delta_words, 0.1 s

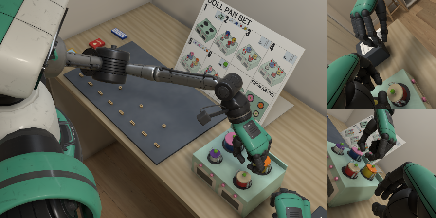R 273 892 536, 4 86 50, 7 -50 86, 12, tips 15 33 124, 21 60 125, 4 61 125, -12 61 122, -28 63 109. L 217 882 660, 1 100 -1, -64 1 76, 3, tips 18 -34 106, 18 -61 108, 6 -44 74, -10 -41 66, -22 -39 60. Base. Camera 1029, 0 71 70, 100 0 0

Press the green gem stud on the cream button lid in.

R right 0t500500500i500500500m500500500r500500500l500501500 L left 1 down 11 close 3t500497500i500504500m500500500r500500500l500500500
